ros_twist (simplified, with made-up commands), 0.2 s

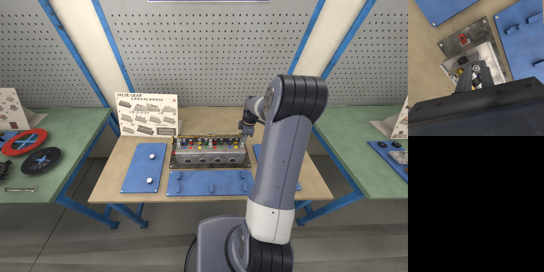R 543 -63 176, -1 1 -100, -99 14 1, 18. Base. Head 0 48. Camera 20 153 778, 67 0 -74, 0 -100 0

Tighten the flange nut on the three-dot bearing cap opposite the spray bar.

twist: {linear: {x: 0.000, y: 0.001, z: -0.002}, angular: {x: 0.00, y: -0.04, z: 2.01}}
gripper: {position: 0.018}
cmd_vel: {linear: {x: 0.000, y: 0.000}, angular: {z: 0.00}}
head: {pan: 0.00, tilt: 0.00}
